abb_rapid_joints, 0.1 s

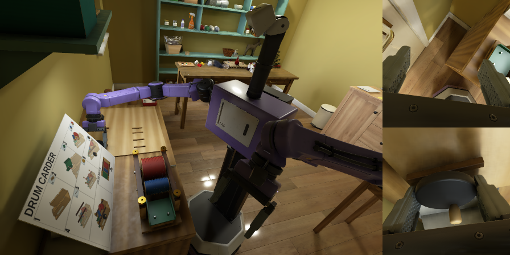R joints 60 59 123 64 72 93 86, 605 -422 36, 21 42 -88, -89 45 0, 74. L joints 152 66 54 121 69 94 23, 490 270 295, 50 1 -87, 3 -100 0, 94. Torso joints 764. Base. Camera 754 355 698, -58 -57 -58, -76 64 13
T_ROB_R: MoveAbsJ [60.5,59.1,123.2,63.5,71.9,92.5,86.4], vmax, fine, tool0;
T_ROB_R: g_MoveTo 74.4;
T_ROB_L: MoveAbsJ [151.7,65.7,54.2,120.7,68.9,94.4,23.4], vmax, fine, tool0;
T_ROB_L: g_MoveTo 94.0;
Set_torso [763.7];
Set_base [0.0,0.0,0.0];

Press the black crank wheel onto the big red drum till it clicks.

T_ROB_R: MoveAbsJ [60.8,59.3,123.1,63.7,71.8,92.9,86.5], vmax, fine, tool0;
T_ROB_R: g_MoveTo 62.8;
T_ROB_L: MoveAbsJ [151.7,65.8,54.2,120.7,68.9,94.4,23.4], vmax, fine, tool0;
